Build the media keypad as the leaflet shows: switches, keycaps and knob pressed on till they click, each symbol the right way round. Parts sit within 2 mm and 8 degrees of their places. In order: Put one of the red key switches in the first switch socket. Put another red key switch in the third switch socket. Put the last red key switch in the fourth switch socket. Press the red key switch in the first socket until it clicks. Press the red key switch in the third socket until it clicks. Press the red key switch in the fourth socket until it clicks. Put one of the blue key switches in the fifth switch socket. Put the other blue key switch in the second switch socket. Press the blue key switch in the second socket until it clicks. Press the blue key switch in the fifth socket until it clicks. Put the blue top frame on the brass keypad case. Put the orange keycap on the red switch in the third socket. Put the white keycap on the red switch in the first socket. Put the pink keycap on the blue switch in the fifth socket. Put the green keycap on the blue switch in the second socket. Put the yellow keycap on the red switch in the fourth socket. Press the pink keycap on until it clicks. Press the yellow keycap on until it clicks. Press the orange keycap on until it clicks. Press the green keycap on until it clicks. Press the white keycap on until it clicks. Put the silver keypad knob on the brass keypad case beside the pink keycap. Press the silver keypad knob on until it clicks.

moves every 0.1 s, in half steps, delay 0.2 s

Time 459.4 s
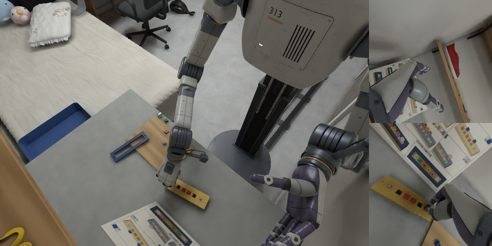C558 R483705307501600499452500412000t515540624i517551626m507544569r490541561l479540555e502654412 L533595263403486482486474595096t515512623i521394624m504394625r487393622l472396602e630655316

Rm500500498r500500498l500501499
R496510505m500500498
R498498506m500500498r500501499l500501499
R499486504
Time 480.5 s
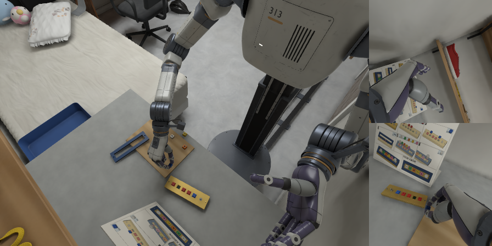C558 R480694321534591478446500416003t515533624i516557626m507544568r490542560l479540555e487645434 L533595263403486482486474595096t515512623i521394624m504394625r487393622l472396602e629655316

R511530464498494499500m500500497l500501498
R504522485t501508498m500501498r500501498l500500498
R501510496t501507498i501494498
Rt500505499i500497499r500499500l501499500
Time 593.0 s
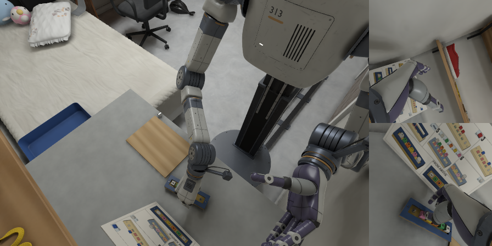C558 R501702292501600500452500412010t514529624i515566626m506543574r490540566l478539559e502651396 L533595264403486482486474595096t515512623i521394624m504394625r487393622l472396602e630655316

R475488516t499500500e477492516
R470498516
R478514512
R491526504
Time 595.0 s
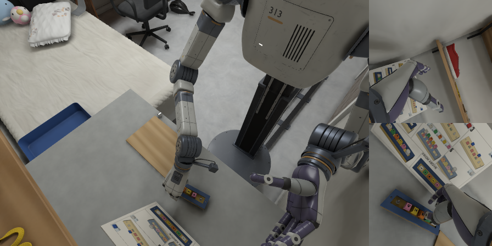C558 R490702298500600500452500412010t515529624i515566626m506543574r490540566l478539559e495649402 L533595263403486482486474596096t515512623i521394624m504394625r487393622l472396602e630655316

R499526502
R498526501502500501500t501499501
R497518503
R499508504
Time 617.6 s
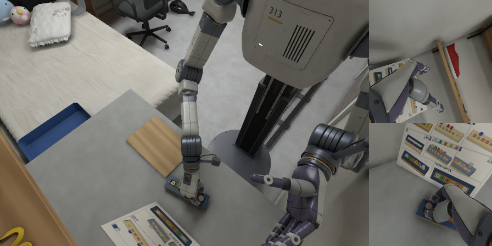C558 R510704293537590479452499412005t516533624i516562625m506545562r490543556l478542551e500653407 L533595263403486482486474595096t515512623i521394624m504394625r487393622l472396602e630655316

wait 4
R500504500
R500500500t500508498i500492498
Rt500503499i500497499
Rt500499500i500501500
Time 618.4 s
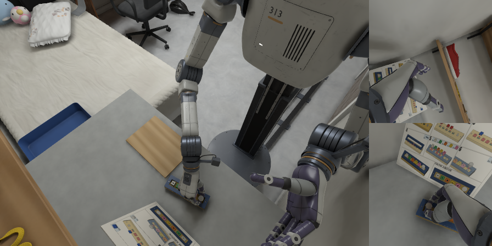C558 R510705293537590479452499412005t516533624i516562625m506545562r490543556l478542551e500653407 L533595264403486482486474595096t515512623i521394624m504394625r487393622l472396602e630655316

Rt500497500i500503500
Rt500495500i500504500
Rt500496500
R500500500
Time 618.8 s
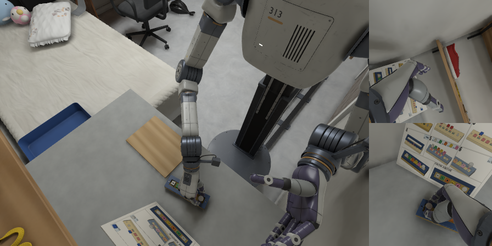C558 R510704293537591479452500412008t516531624i516564626m506545562r490543556l478542551e500653407 L533595263403486482486474595096t515512623i521394624m504394625r487393622l472396602e630655316

Rt500498500
hold
R500496500i500499500
R500488500t499500500m500499512r500497510l501497509
R500476500t499505499i500495499m500499511r500497509l501497508e487496500
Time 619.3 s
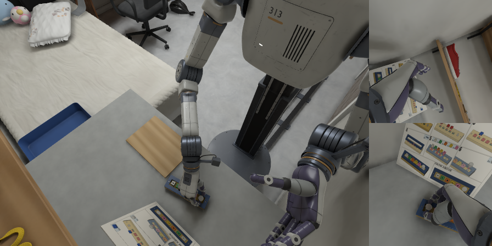C558 R510704293537591479452500412013t516527624i516567626m506545562r490543556l478542551e501653407 L533595263403486482486474595096t515512623i521394624m504394625r487393622l472396602e630655316

R500466500t499500500i500499500m500500509r500498508l501498507
R501464498503500505500t500504499i500496499r500500502l500500502
R500472500507500510500t499499500i499501500r500500501
R502484499512500522500
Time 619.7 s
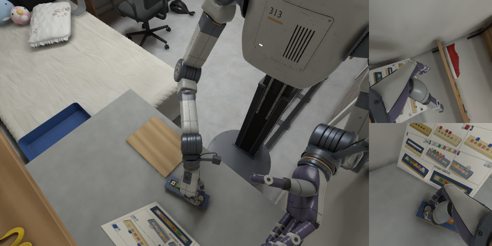C558 R510700293537591479452499412010t515529624i516564625m507543574r490540565l479539559e499652407 L533595263403486482486474595096t515512623i521394624m504394625r487393622l472396602e630655316

R505492497516498530500t500498501
R506496495519498535500
R503496497520500537500
R503498497519500535500
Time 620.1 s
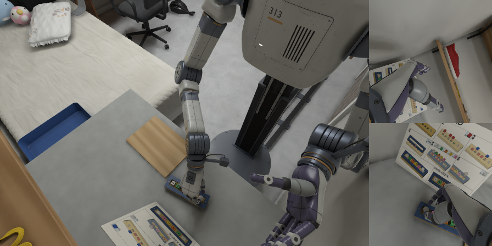C558 R510697293523596487452500412011t515528624i515565625m507544574r490540566l478539559e500652405 L533595263403486482486474595096t515512623i521394624m504394625r487393622l472396602e630655316

R502500499515500527500
R502500499510500517500
R500502500505500510500
R500502500503500505500
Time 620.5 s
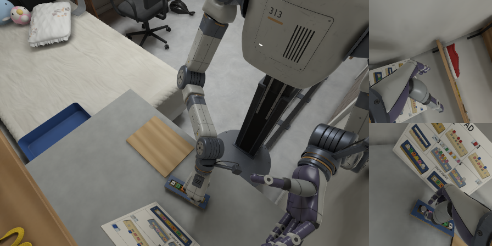C558 R509697293503600498452500412011t515528625i515565625m507544574r490540566l478539559e502652398 L533595263403486482486474595096t515512623i521394624m504394625r487393622l472396602e629655316

R500500500
hold
hold
hold
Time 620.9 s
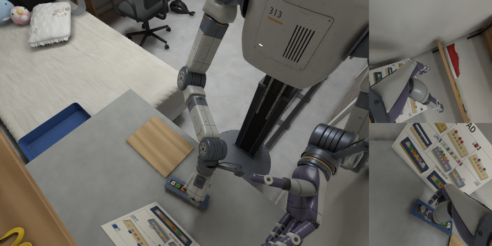C558 R509697293500600500452500412011t515528625i515565625m507544574r490540566l478539559e503652396 L533595263403486482486474595096t515512623i521394624m504394625r487393622l472396602e630655316

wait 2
R493502488
R488502478
R487504473
R489510480
R495520488
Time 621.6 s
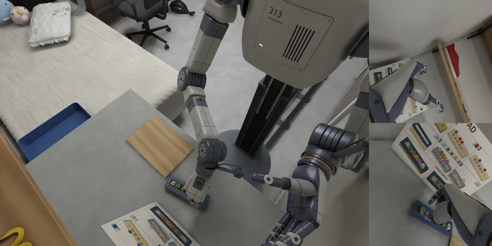C558 R508697291500600500452500412011t515528625i515565625m507544574r490540566l478539559e503651395 L533595263403486482486474595096t515512623i521394624m504394625r487393622l472396602e630655316

R499530498
R500534500
R499532502
R499528502
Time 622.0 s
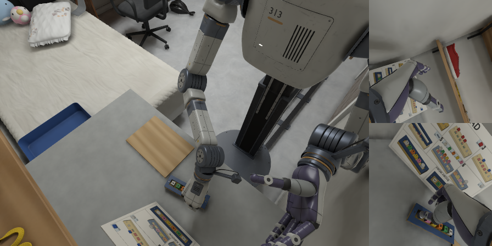C558 R507700288500600500452500412011t515528625i515565625m507544574r490540566l478539559e504651392 L533595263403486482486474595096t515512623i521394624m504394625r487393622l472396602e630655316

R499528504
hold
R497524503
R497510503
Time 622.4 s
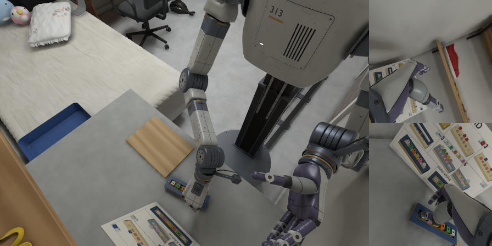C558 R508701288500600499452499412011t514528624i515565625m507544574r490540566l478539559e504651392 L533595264403486482486474596096t515512623i521394624m504394625r487393622l472396602e630655316

R497492503e490498505
R500480508
R505468512
R512476522
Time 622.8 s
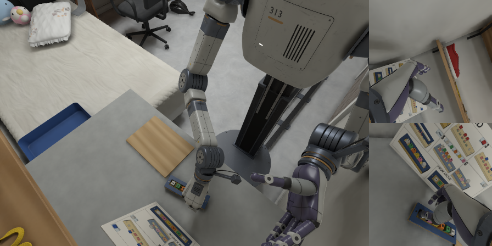C558 R507701288500600500452501412010t515529624i515565625m507544574r490540566l478539559e504651392 L533595263403486482486474595096t515512623i521394624m504394625r487393622l472396602e630656316

R517486528
R512498522
hold
hold
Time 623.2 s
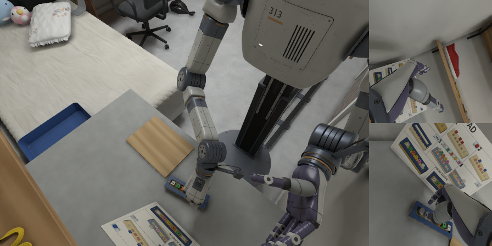C558 R509697292500600500452500412011t515528625i515565625m507544574r490540566l478539559e503651395 L533595263403486482486474596096t515512623i521394624m504394625r487393622l472396602e630655316

hold
hold
hold
R500494500t500488500i500512500
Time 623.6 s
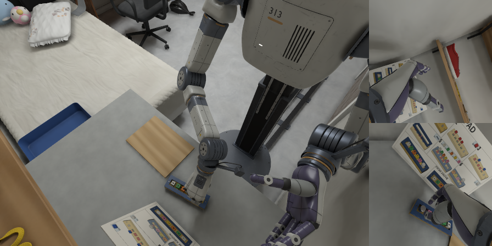C558 R509697293500600500452500412011t515528625i515565625m507544574r490540566l478539559e503652396 L533595263403486482486474595096t515512623i521394624m504394625r487393622l472396602e630655316

R500484500t500482500i500518500
R500462500t500485500
R494444505
R480434517499500498500
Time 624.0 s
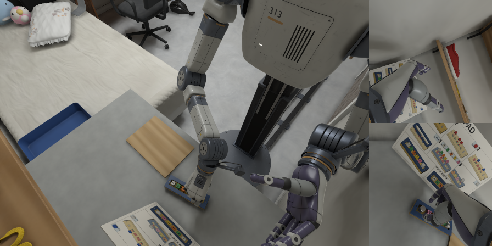C558 R510696293500600500452500412026t515519625i515575625m507544574r490540566l478539559e503652396 L533595263403486482486474595096t515512623i521394624m504394625r487393622l472396602e630655316

R463438535498500493500
R442454556495500490500e449488562
R427474572495500488500
R416490582493500488500
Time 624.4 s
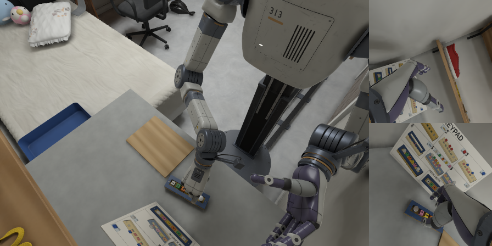C558 R507685296501600499452500412037t515511625i515583625m507544574r490540566l478539559e499651399 L533595263403486482486474595096t515512623i521394624m504394625r487393622l472396602e630655316

R416496582494500486500
R416500580494500486500
R419500577493500488500
R430502569493500490500
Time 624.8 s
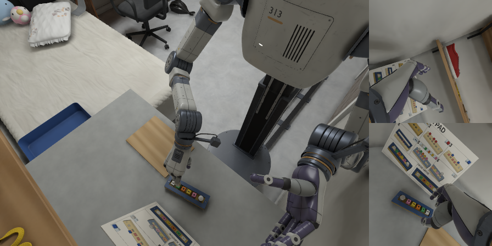C558 R492681310509599494452500412037t515511625i515583625m507544574r490540566l478539559e489647416 L533595263403486482486474596096t515512623i521394624m504394625r487393622l472396602e630655316

R444500555495500490500
R465502536
R480500517
R492502506
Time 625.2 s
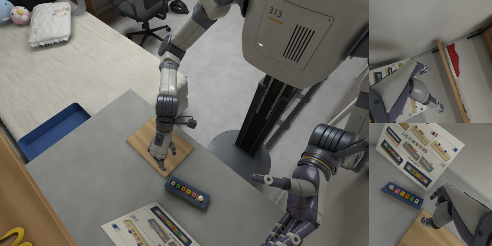C558 R479681323516598490452499412037t515511625i515583625m507544574r490540566l478539559e483642432 L533595263403486482486474596096t515512623i521394624m504394625r487393622l472396602e630655316

hold
hold
hold
hold
